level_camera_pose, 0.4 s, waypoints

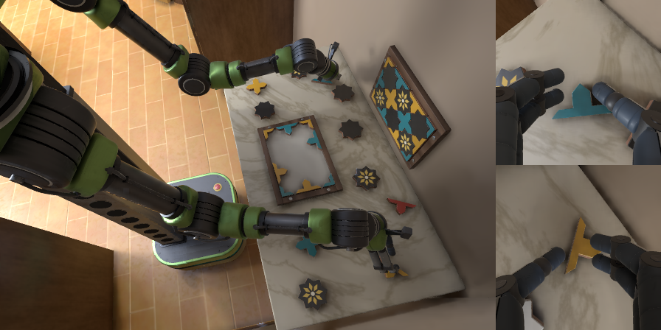R 276 782 98, 49 74 -46, -35 -31 -88, 25, tips 0 -22 145, 12 20 146, -12 21 147. L 193 784 764, 17 74 65, 85 23 -48, 28, tips 0 23 146, 12 -22 147, -12 -22 146. Camera 1670, -11 89 44, 99 12 0
R569695275549574454465469412025t500500500i500500500m500500500 L548696441517574565585523452028t500500500i500500500m500500500

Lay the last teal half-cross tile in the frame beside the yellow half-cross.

R569695275549574454465469412026t500499500 L548702441519574564583523449030t500501500i500499500m500499500
